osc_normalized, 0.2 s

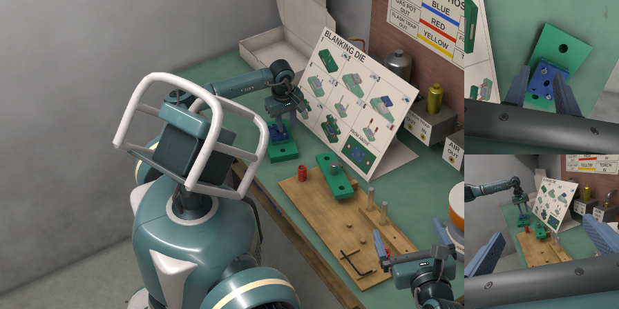R 414 -166 336, 32 95 -7, 94 -31 11, 110. L 477 502 101, 7 5 -100, -100 4 -7, 34. Base. Camera -130 -765 1275, 23 70 -67, 92 -39 -9

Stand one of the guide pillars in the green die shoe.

[0.000, 0.000, 0.000, 0.000, 0.000, 0.000, -1.00, 0.054, -0.209, 0.154, 0.070, -0.151, 0.003, 0.39, 0.000, 0.000, 0.000]
